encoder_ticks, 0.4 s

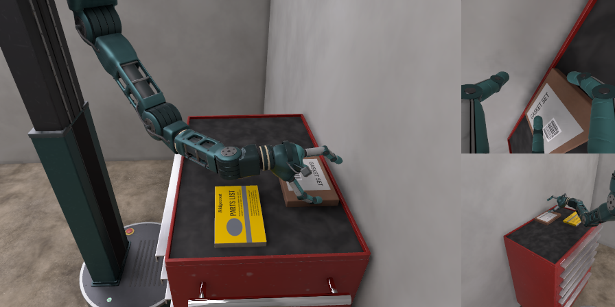R joints 45 43 51 95 -48 99, 679 -345 82, 83 14 -54, -56 8 -83, 110, tips 0 -63 153, 55 32 152, -55 32 152. Torso joints 713. Camera 429 -972 592, 3 82 -57, 100 -4 0
2563,2542,2628,3128,1499,3169,110,0,-63,153,55,32,152,-55,32,152,713

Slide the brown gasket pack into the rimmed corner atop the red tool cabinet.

2561,2538,2587,3168,1499,3109,110,0,-63,152,55,32,152,-55,32,152,713
